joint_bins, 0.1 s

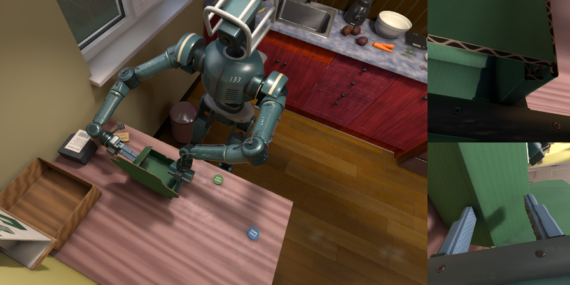R joints 61 42 -70 55 144 -79 -10, 538 -189 106, -7 94 -34, -3 34 94, 63. L joints 93 12 -123 93 54 -60 104, 530 40 27, 53 4 -85, -9 100 -1, 9. Torso joints 445. Base. Camera 798 298 1047, -49 -20 -85, -52 85 9

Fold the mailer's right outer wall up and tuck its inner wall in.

129 129 126 130 124 130 130 121 128 128 128 128 128 128 128 14 128 128 128 128
